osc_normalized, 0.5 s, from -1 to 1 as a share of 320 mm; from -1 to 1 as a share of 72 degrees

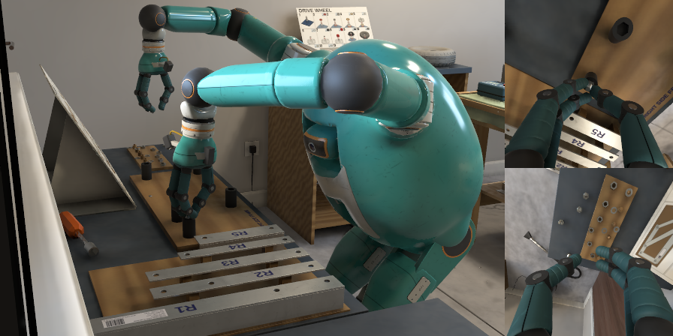R 429 -438 137, 0 0 -100, 93 36 0, 20, tips 0 -19 145, 12 18 147, -12 18 147. L 513 172 64, 10 -3 -99, -90 -42 -8, 0, tips 0 9 145, 12 -9 148, -12 -3 145. Base. Camera 830 1262 504, -36 -88 -30, -93 37 1

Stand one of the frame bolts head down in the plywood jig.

[0.000, 0.000, 0.000, 0.000, 0.000, 0.000, 0.67, 0.000, 0.000, 0.000, 0.000, 0.000, 0.000, 0.000, 0.000, 0.000, -0.018, 0.006, 0.048, 0.000, 0.001, 0.048, 0.65, 0.000, 0.031, 0.002, 0.000, -0.030, -0.001, 0.000, -0.038, 0.006, 0.000, 0.000, 0.000]
